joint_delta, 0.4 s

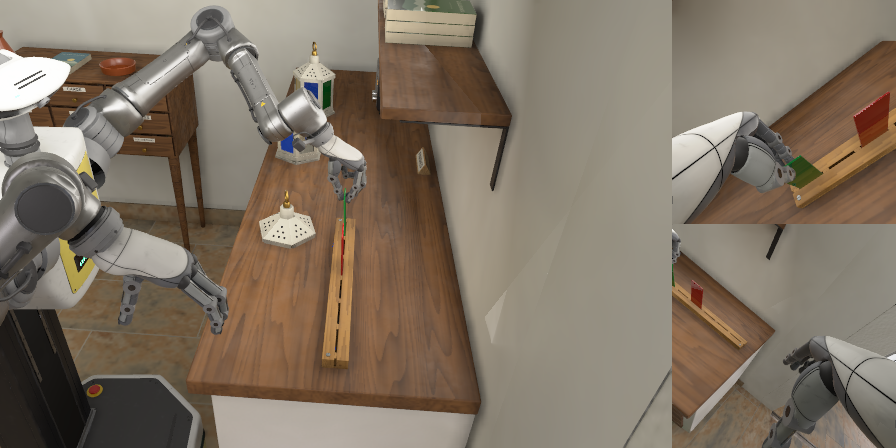R joints 10 101 36 113 -79 94 -148, 405 -391 1178, 0 0 -100, 100 0 0, 104, tips 9 -10 133, 25 112 135, 7 113 135, -11 113 131. L joints 114 64 -109 116 71 -52 79, 678 161 1022, 0 1 -100, -99 11 0, 0, tips 17 -42 134, 25 -58 136, 7 -58 135, -11 -43 71. Torso joints 618. Base. Camera 583 -923 1703, 6 82 -58, 100 -4 4

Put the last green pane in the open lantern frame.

R500499501500500501500500 L510502505497517494488500t501484494i498509497m499508497r500500495 B500500500
